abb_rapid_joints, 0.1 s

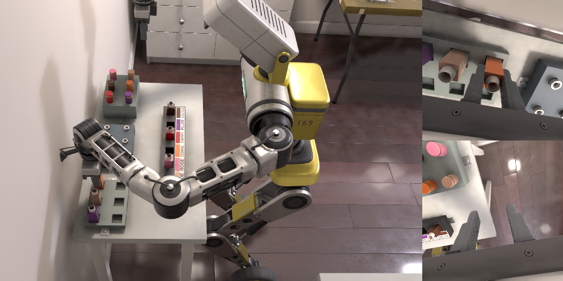R joints 136 61 -125 98 -69 94 -149, 424 -343 205, 0 0 -100, 0 -100 0, 40. L joints 84 32 -83 77 84 -92 45, 531 178 59, 0 0 -100, 0 -100 0, 23. Torso joints 330. Base. Camera 301 938 1153, -8 -64 -76, -100 3 8
T_ROB_R: MoveAbsJ [135.8,61.2,-125.1,98.3,-69.0,93.5,-148.9], vmax, fine, tool0;
T_ROB_R: g_MoveTo 40.3;
T_ROB_L: MoveAbsJ [83.9,32.4,-83.2,77.3,84.1,-92.3,44.6], vmax, fine, tool0;
T_ROB_L: g_MoveTo 23.0;
Set_torso [329.7];
Set_base [0.0,0.0,0.0];

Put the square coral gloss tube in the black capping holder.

T_ROB_L: MoveAbsJ [85.5,32.6,-82.2,78.3,85.1,-94.4,45.5], vmax, fine, tool0;
T_ROB_L: g_MoveTo 18.1;
